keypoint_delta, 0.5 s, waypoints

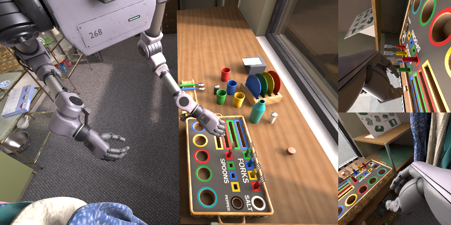R -230 578 336, 62 69 38, 40 14 -91, 26, tips 15 26 125, 22 67 125, 5 67 125, -13 68 122, -33 68 109. L 180 696 454, 76 65 9, -27 18 95, 12, tips 15 -27 124, 22 -65 126, 5 -44 74, -11 -40 66, -27 -38 59. Base. Camera 851, -7 77 64, 100 9 0

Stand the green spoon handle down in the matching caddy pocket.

R500500500502501496498499504t500500500i500500500m500500500r500500500l500500500 L596494603444520560466530558t500500500i500500500m500500500r500500500l500500500 B500500500
